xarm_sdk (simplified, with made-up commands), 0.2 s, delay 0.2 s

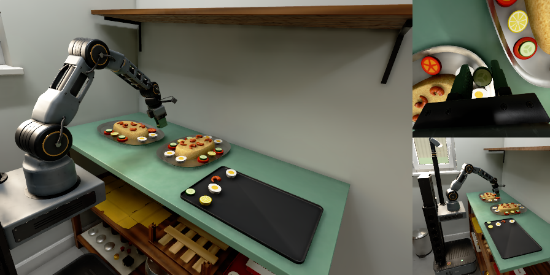R 604 43 102, 32 -11 -94, -32 -95 1, 34. Base. Camera -201 -759 495, 78 50 -38, 57 -82 8
arm.set_servo_cartesian([603.9, 43.4, 102.1, 179.6, -19.8, -18.4])
arm.set_gripper_position(306)
base.move(0.0, 0.0, 0.0)

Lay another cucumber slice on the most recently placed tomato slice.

arm.set_servo_cartesian([634.5, 159.5, 102.0, 179.9, -20.0, -7.6])
arm.set_gripper_position(295)
base.move(0.1, 0.0, 0.0)
